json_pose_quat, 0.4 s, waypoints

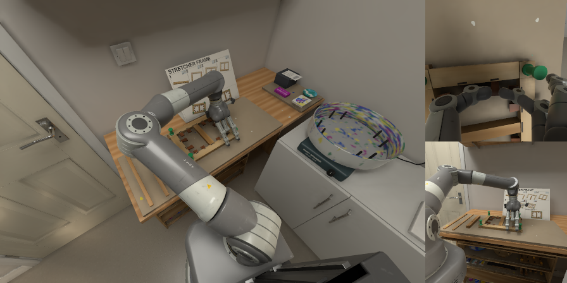R 572 -131 34, -10 -16 -98, -98 -15 13, 12, tips 0 -20 158, 30 107 169, 0 15 161, -30 108 169. Camera 11 130 691, 59 -22 -78, -35 -94 0
{"arm": {"position": [0.572, -0.131, 0.034], "rotation": [0.093, 0.757, -0.647, 0.012], "gripper": 0.012, "thumb": [0.000, -0.020, 0.158], "index": [0.030, 0.107, 0.169], "middle": [0.000, 0.015, 0.161], "ring": [-0.030, 0.108, 0.169]}}

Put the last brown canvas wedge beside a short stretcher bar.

{"arm": {"position": [0.572, -0.130, 0.042], "gripper": 0.024, "thumb": [0.000, -0.026, 0.158], "index": [0.030, 0.113, 0.166], "middle": [0.000, 0.023, 0.161], "ring": [-0.030, 0.114, 0.166]}}
